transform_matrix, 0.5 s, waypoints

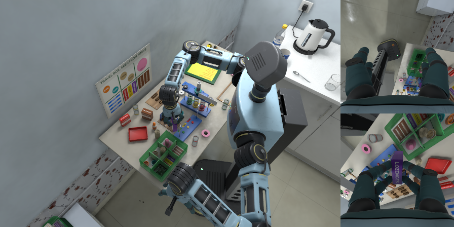R 389 -4 219, -12 -6 -99, 93 35 -13, 18, tips 19 -17 131, 19 17 131, -19 17 131, -19 -17 130. L 323 400 319, 0 -1 -100, 94 -34 0, 112, tips 19 66 131, 19 -66 131, -19 -66 131, -19 66 131. Base. Camera 335 632 1190, 6 -57 -82, -99 -13 1
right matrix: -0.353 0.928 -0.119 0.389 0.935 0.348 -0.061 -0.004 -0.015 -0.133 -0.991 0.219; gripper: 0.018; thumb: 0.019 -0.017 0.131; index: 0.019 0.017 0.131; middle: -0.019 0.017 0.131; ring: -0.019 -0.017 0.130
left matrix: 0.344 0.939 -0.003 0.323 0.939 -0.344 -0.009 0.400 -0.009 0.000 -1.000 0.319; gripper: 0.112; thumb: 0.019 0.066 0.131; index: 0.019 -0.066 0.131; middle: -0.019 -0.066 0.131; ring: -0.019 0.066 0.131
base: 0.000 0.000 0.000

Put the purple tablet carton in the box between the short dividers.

right matrix: -0.857 0.512 -0.061 0.380 0.515 0.849 -0.118 0.118 -0.008 -0.132 -0.991 0.161; gripper: 0.003; thumb: 0.019 -0.013 0.129; index: 0.019 0.010 0.128; middle: -0.019 0.010 0.128; ring: -0.019 -0.011 0.128
left matrix: 0.344 0.939 -0.004 0.322 0.939 -0.344 -0.009 0.401 -0.010 -0.001 -1.000 0.319
